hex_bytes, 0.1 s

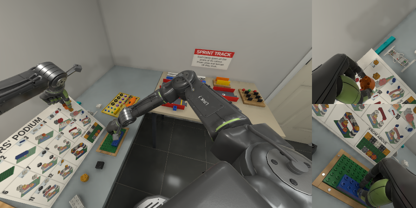R -232 612 353, 1 100 0, -97 1 23, 0, tips 15 38 123, 17 54 124, 6 44 74, -10 40 65, -21 39 59. L -434 395 398, 0 100 0, 91 0 -41, 13, tips 15 -29 124, 15 -69 125, 6 -45 62, -10 -43 56, -22 -42 51. Base. Camera 1438, 0 70 71, 100 0 0

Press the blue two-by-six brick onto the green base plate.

8067ED84A8157FB816FFF7ED7B481D7ED85981C80D8018138008008008008008007FC8087FB800800800FFF800800800800800800800800800800800800800800800800800800
